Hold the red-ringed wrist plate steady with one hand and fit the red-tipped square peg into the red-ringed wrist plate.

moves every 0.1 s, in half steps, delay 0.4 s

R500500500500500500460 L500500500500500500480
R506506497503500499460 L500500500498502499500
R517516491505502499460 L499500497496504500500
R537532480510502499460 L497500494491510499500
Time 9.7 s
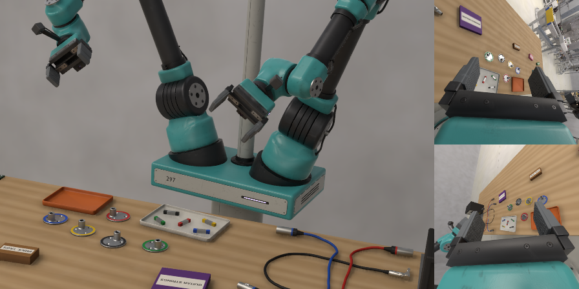C518 R412604699513531406423563510094 L513618648439543433424443532094

R557548468517502498460 L495502493486516497500
R571556460522502499460 L497500489481520496500
R576558460521500500465 L497500489481522496500
R579560458521500503500 L495500488481524496500
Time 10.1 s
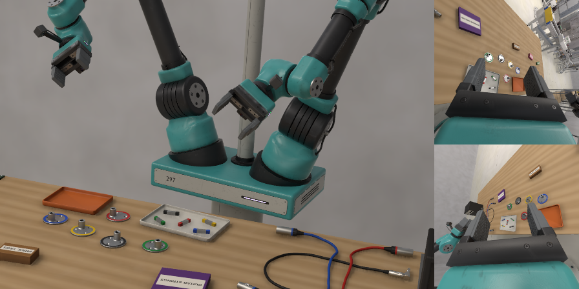C518 R415606698513534407424564513068 L513618648438541433425444535074

R582562457520500505500 L495500488482526495500
R581562459519500506500 L495500488482528495500
R578560460518500508500 L495500488483528493500
R578558460517500510500 L497502489484528491500
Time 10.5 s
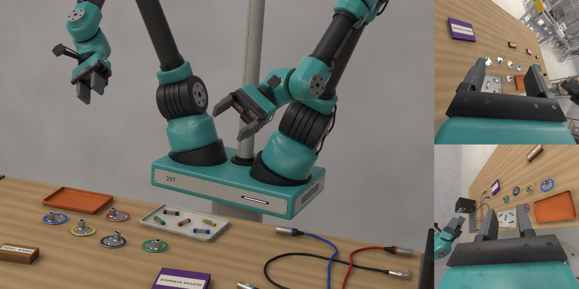C518 R430619689512548413424561523032 L512618646429534439431452553074

R579560458516500512500 L496500491484528491500
R577560459514502515500 L496502491485530489500
R579560458513502517500 L496504491485530487500
R579558458511504518500 L496504491486530485500
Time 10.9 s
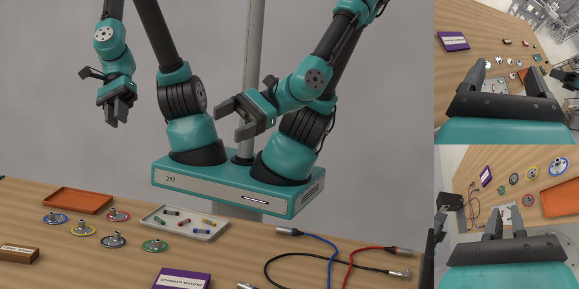C518 R448632680509561421421553531020 L511618643418530451442463573074

R578562457510506519500 L495504493487532483500
R574560459506506522500 L496504495488532481500
R575564458505508524500 L496506495489532480500
R570562462503512527500 L495508497490530478500
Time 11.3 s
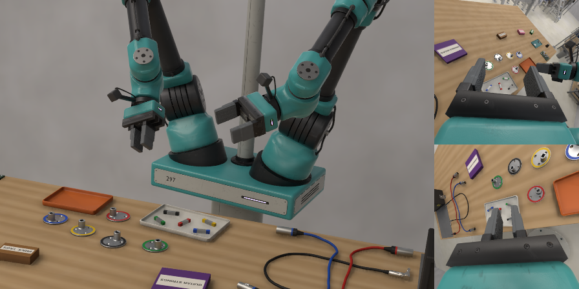C518 R464645671501570428416539538020 L510619642412533466458477588074

R567566460498516531500 L495510497491530476500
R558566467493518533500 L494508499491528476500
R544560475491520532500 L496508500491524479500
R525546484491520527500 L496506502494518483500
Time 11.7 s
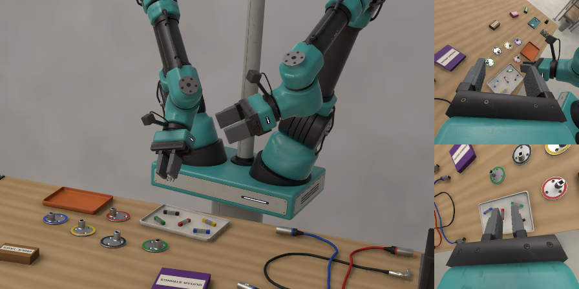C518 R480659661484572432413523544020 L510620640411543485478490597074

R511530493494514519500 L497504501495512488500
R501514498496508511500 L497502501
R500506500 L500502500499502497500
hold
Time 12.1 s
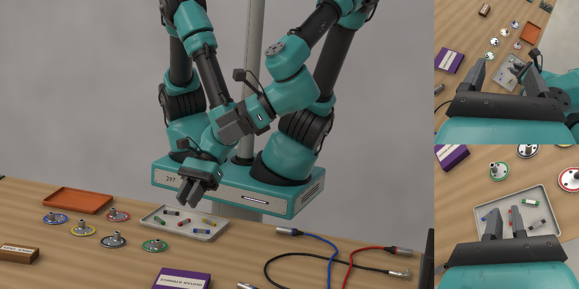C518 R491672654459562434417504556020 L509622640418557499498499600074

hold
R496504502
R493508505
R493516505499502502500
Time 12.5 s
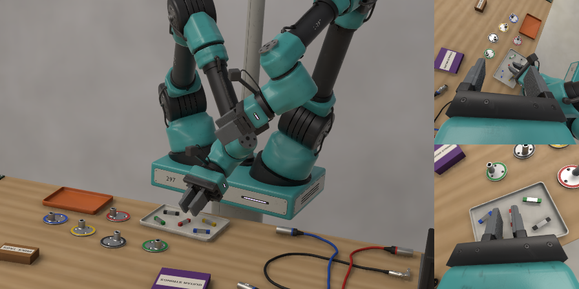C518 R492675654451557435420500560020 L508623640420560501502500600074

R495520504
R498520503500500500500
R499516502
R500510500
